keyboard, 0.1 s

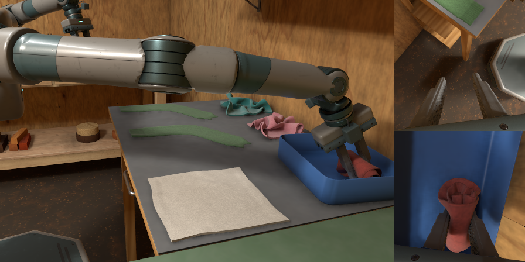R 409 372 729, 51 86 9, 84 -51 15, 29. L -448 232 1441, 31 94 -15, -42 0 -91, 48. Base. Camera 1203, 1 35 94, 100 -3 0

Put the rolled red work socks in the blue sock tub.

R> a2 r1 z11
